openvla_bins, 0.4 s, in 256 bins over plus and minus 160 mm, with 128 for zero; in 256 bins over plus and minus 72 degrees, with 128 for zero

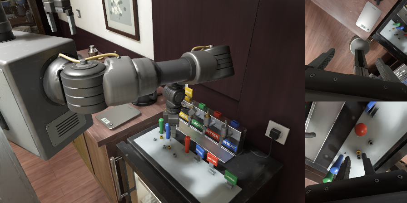R 97 144 1011, 4 85 53, -7 53 -85, 31. L -376 -302 909, 4 85 53, 86 23 -45, 110. Base. Camera 766, -4 -85 -53

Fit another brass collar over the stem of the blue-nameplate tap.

117 156 143 128 124 126 71 128 128 128 128 128 128 255 128 128 128
